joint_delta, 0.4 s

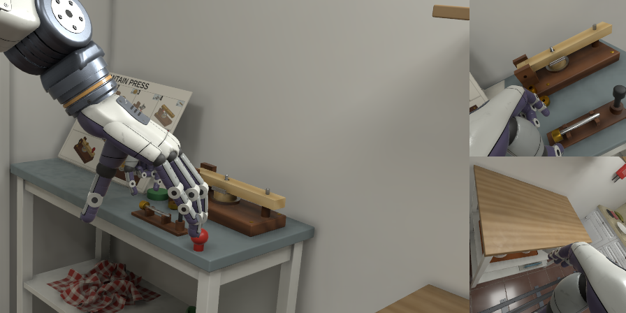R joints -31 118 30 128 -109 52 -113, 487 -282 1162, 0 0 -100, 100 0 0, 96, tips 15 -12 123, 21 106 124, 4 106 125, -13 107 122, -28 104 102. L joints 66 98 -104 119 23 -41 110, 406 496 952, 18 -18 -97, -71 -71 0, 31, tips 15 -15 124, 15 -78 125, 6 -43 74, -10 -40 66, -21 -40 59. Torso joints 811. Base. Camera 562 -963 1409, 3 97 -24, 100 -1 8

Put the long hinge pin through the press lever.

R498502500500498500502500 L498496490493483509515498t500497500i500503500m500500500r500500500l500500500 B500500500
